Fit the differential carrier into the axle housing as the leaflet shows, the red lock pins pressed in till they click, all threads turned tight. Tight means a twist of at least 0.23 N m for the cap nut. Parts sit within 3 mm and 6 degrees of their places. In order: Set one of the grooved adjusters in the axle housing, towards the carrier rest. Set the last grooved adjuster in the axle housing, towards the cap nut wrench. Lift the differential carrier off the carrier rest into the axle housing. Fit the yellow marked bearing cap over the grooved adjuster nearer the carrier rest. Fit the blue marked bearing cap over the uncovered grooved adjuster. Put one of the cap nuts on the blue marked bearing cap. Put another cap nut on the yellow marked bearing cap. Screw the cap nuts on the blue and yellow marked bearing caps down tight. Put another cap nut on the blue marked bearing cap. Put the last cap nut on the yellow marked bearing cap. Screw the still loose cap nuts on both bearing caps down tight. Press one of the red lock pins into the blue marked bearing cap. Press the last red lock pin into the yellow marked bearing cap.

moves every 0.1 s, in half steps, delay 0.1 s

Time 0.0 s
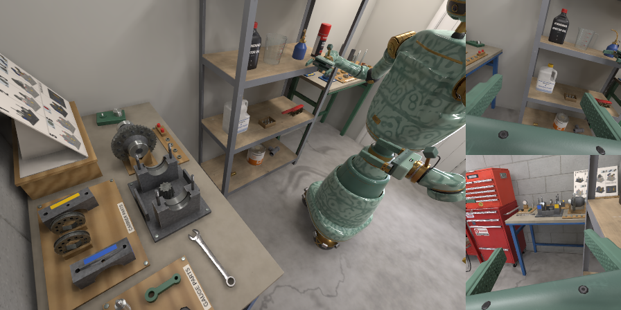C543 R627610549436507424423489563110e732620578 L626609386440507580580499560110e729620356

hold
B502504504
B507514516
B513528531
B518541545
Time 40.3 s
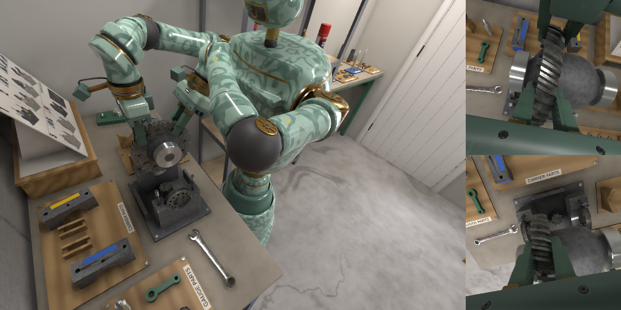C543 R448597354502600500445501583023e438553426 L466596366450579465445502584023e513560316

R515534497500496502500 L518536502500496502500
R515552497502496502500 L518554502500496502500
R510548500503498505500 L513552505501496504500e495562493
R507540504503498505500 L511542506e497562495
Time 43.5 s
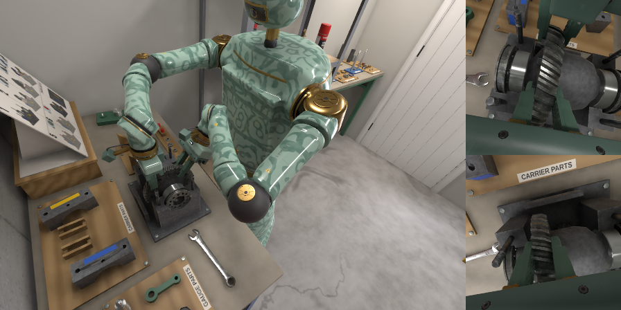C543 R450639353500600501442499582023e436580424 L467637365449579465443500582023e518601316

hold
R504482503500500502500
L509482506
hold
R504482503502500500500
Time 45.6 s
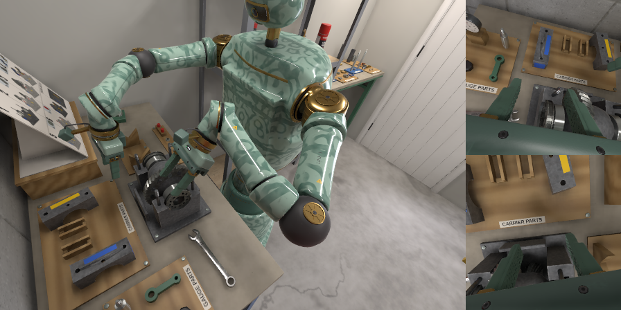C543 R414638361487599490433499574061e427586440 L468615329444573461443500582061e548593297

R447570510490492510500 L502484411494500507500
R462552507493494507500 L501488433
R479530504 L501492464
R494510501498498502500
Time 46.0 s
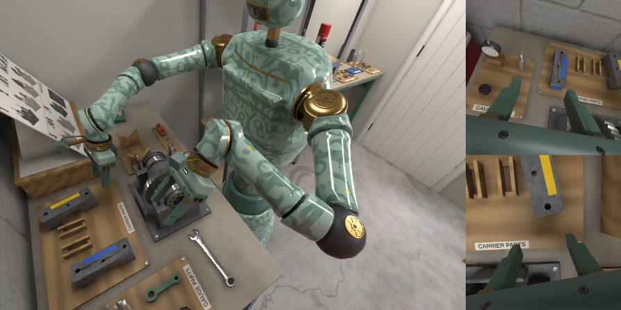C543 R404652363482597483429499571061e427593443 L468613311442570459443500582061e559593295

R502500500498500502500 L502498500
R502498500
hold
hold
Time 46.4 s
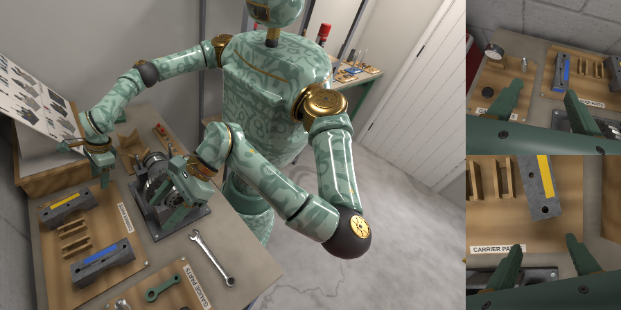C543 R404653363482597482429499570061e427594443 L468612311442570459443500582061e560593295

hold
hold
R500496500
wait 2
R502498500
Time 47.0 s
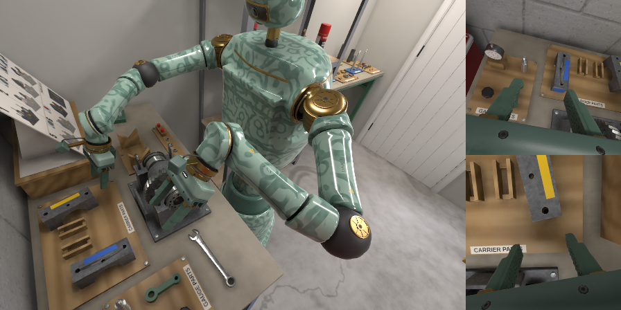C543 R404652363482597482429499570061e427593443 L468612311442570459443500582061e559593295

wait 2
B503500500
B508500500
B513500500
B517500500
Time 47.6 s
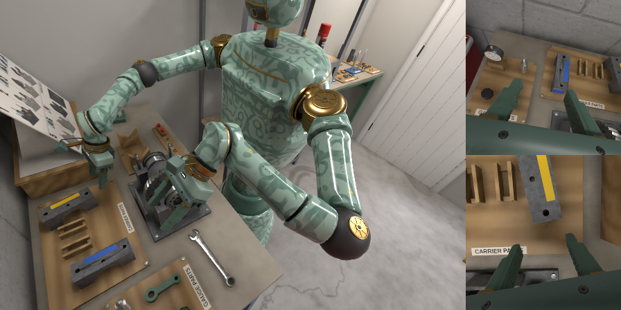C543 R402652361481597482429499570061e426593443 L467612310441570459443500582061e558593295

B520499501
B522499501
L500498500 B523499500
B523500500
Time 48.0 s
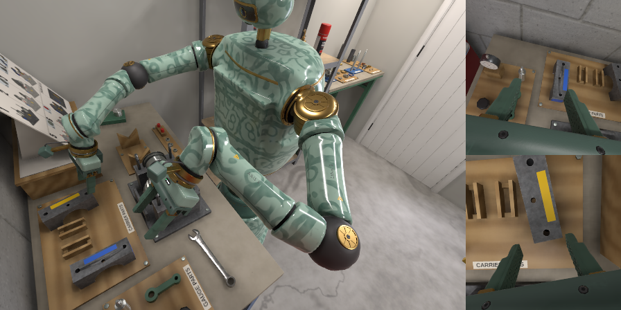C543 R394652356482597482429499570061e417593437 L459612304442570459443500582061e550593289

B522500500
B520500501
B517500500
B514500500
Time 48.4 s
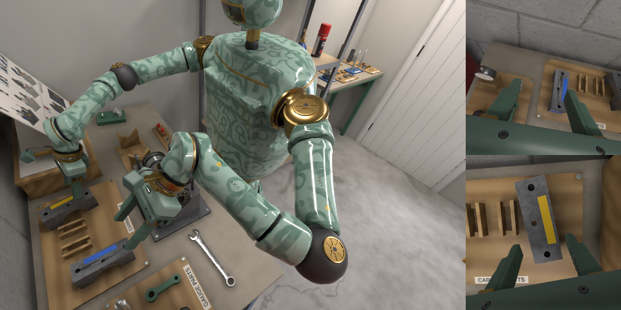C543 R388652351482597482429499570061e412593433 L452612300442570459442500582061e544593285

B509500500
R502498500 B505499501
hold
hold
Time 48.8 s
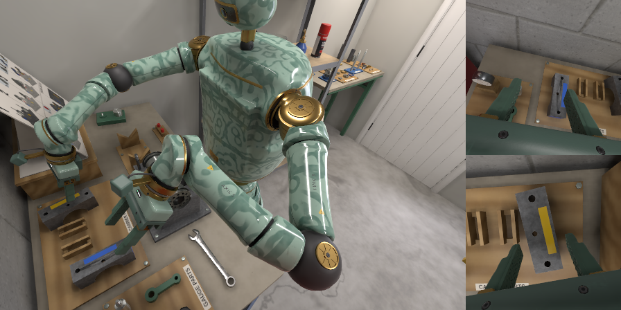C543 R385652349482597482429499570061e408593430 L450612298442570459442500582061e541593283

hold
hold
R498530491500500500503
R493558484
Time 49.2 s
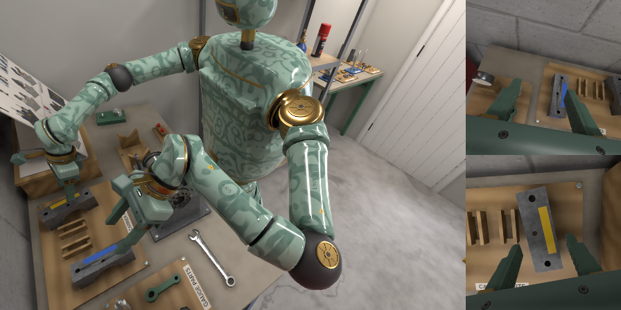C543 R385654349482597482429500570064e409594429 L450612298442570459442500582061e541593283

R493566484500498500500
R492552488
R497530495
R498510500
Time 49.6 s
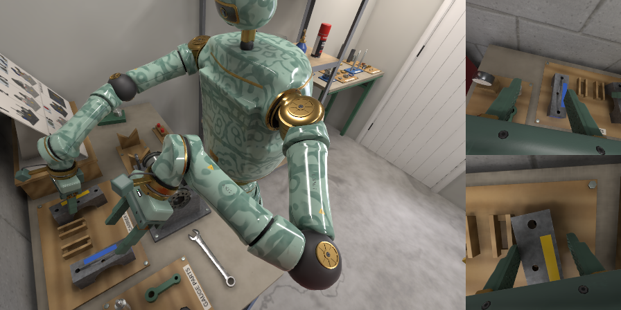C543 R383665346482597482428500570064e413600425 L450612298442570459442500582061e541593283

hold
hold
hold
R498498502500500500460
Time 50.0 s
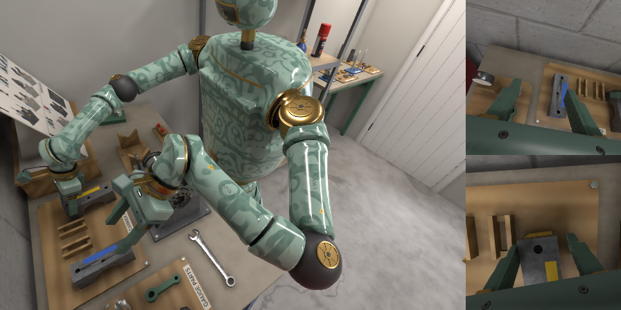C543 R383666346482597482428500570064e413600425 L450612298442570459442500582061e541593283

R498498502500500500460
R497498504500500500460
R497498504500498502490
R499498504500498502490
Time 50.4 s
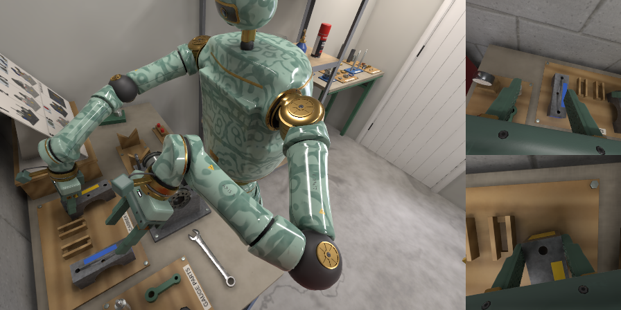C543 R383666345482597482429500570050e413600424 L450612298442570459442500582061e541593283

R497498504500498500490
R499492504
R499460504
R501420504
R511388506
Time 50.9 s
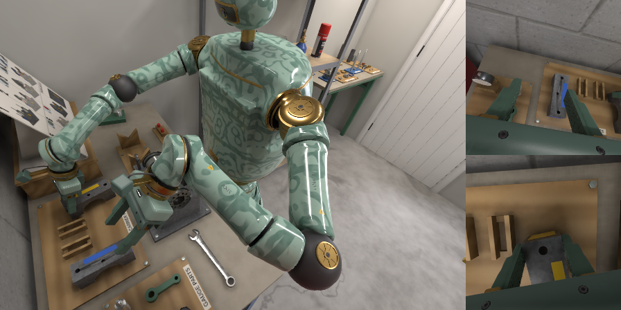C543 R383662346482597482428500570050e411597426 L449613298442570459442500582061e541593283

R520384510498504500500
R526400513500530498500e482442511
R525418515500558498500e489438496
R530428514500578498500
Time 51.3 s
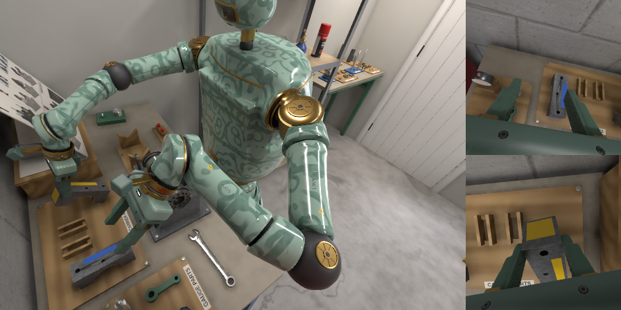C543 R387644349479596484439500579050e407587430 L449612298442570459442500582061e541593283

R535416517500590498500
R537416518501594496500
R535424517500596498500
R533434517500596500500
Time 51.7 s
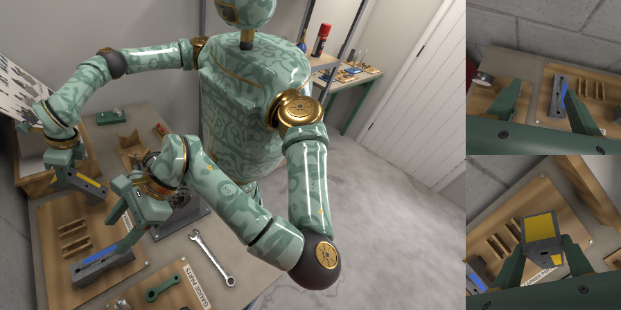C543 R392633352475597498490500600050e407578426 L449612298442570459442500582061e541593283

R533434517500596500500
R533434519500596500500
R535434519500596500500
R534436523498596502500
